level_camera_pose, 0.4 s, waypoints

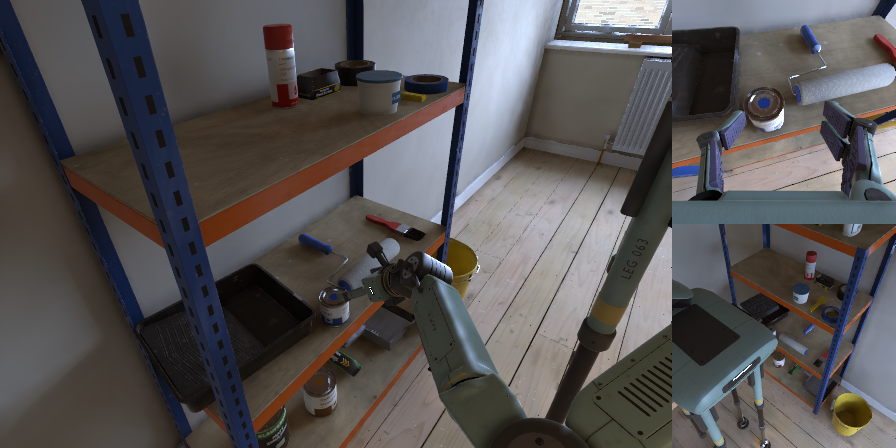R 32 616 685, -44 64 62, 81 0 58, 94. Camera 739, -2 54 84, 100 4 0
R508654421456564562581500558094

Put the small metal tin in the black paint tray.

R498659421455564562581500559086
